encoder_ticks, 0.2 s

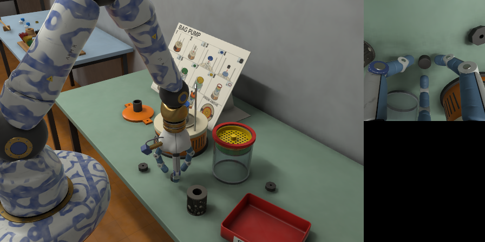R joints 4 29 8 127 -9 25 -57, 419 17 32, 0 0 -100, 37 93 0, 42, tips 0 -29 147, 25 14 147, -25 15 147. Torso joints 465. Base. Camera 85 -644 665, 40 75 -53, 88 -47 0
2095,2375,2136,3495,1944,2329,1397,42,0,-29,147,25,14,147,-25,15,147,465,0,0,2048

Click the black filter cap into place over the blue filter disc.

2088,2397,2129,3496,1937,2303,1403,30,0,-23,147,20,11,147,-20,12,147,465,0,0,2048
